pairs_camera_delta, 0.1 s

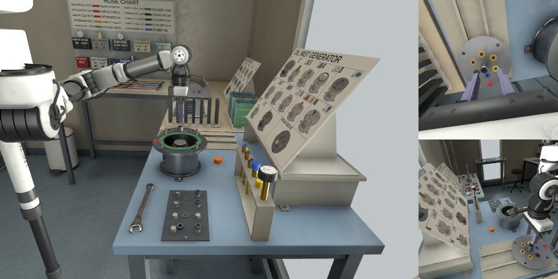R -108 -87 899, -6 91 40, 4 40 -91, 38. Camera 1237, 5 -92 -40

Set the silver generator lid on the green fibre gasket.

position x=+0 y=+0 z=+0 rotation rx=+0.1 ry=-0.9 rz=-0.4
